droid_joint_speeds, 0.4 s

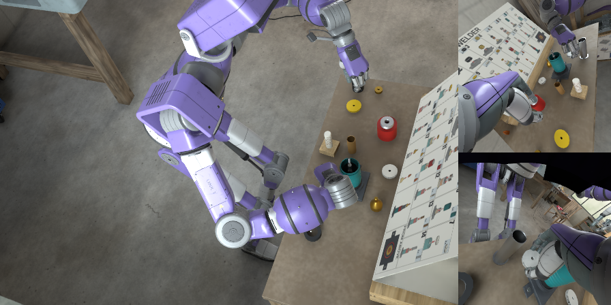R joints 57 37 -43 97 89 -93 -89, 379 -114 67, -1 11 -99, -63 77 9, 36, tips 15 21 124, 24 72 126, 6 71 125, -10 42 56. L joints 32 56 -10 137 63 -76 2, 383 187 183, 0 1 -100, -71 70 1, 13, tips 15 -27 124, 15 -67 126, 7 -43 74, -10 -40 66. Torso joints 432. Base. Camera 709 -817 1527, -38 42 -82, 91 35 -23

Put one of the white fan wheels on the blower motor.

[-0.01, 0.16, 0.25, 0.51, -0.04, 0.23, 1.30, 0.78, 0.000, 0.000, 0.000, 0.000, 0.000, 0.000, 0.000, 0.000, 0.000, 0.000, 0.000, 0.000, 0.00, 0.00, 0.00, 0.00, 0.00, 0.00, 0.00, 0.86, 0.000, 0.000, 0.000, 0.000, 0.000, 0.000, 0.000, 0.000, 0.000, 0.000, 0.000, 0.000, 0.000, 0.000, 0.000, 0.000]
